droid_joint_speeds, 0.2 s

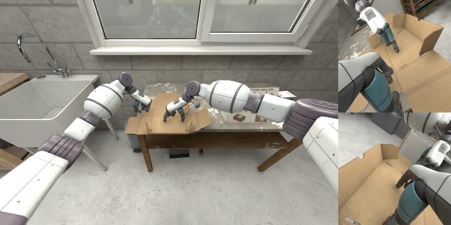R joints 104 34 -89 82 107 -55 -53, 769 -30 791, 0 0 -100, -1 100 0, 67, tips 21 -1 154, 21 118 155, 8 54 91. L joints 82 26 -38 68 75 -91 -65, 831 176 797, -2 10 -99, 0 100 10, 0, tips 24 -30 133, 30 -52 80, 7 -50 80. Torso joints 404. Base. Head 0 43. Camera 227 0 1361, 73 0 -68, 0 -100 0

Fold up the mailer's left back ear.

[0.01, 0.00, -0.01, 0.01, -0.01, 0.00, 0.02, 0.41, 0.000, 0.000, 0.000, 0.000, 0.000, 0.000, 0.000, 0.000, 0.000, 0.10, -0.10, -0.05, -0.26, -0.08, 0.02, -0.11, 1.00, 0.000, 0.000, 0.000, 0.000, 0.000, 0.000, 0.000, 0.000, 0.000, 0.000, 0.000, 0.000, 0.00, 0.00, 0.00]
